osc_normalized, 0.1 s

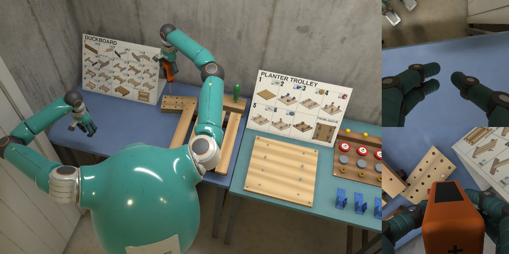R 604 -222 237, 4 4 -100, 90 43 5, 35, tips 0 -23 143, 12 29 147, -12 29 147. L 421 201 132, 2 0 -100, 66 76 1, 13, tips 0 15 146, 12 -14 147, -12 -14 147. Base. Camera -621 -39 1483, 57 -13 -81, -24 -97 -1

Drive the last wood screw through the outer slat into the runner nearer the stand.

[0.003, 0.001, -0.003, 0.000, 0.000, 0.000, 0.68, 0.000, 0.000, 0.000, 0.000, 0.000, 0.000, 0.000, 0.000, 0.000, 0.000, 0.000, 0.000, 0.000, 0.000, 0.000, 0.79, 0.000, 0.000, 0.000, 0.000, 0.000, 0.000, 0.000, 0.000, 0.000, 0.000, 0.000, 0.000]
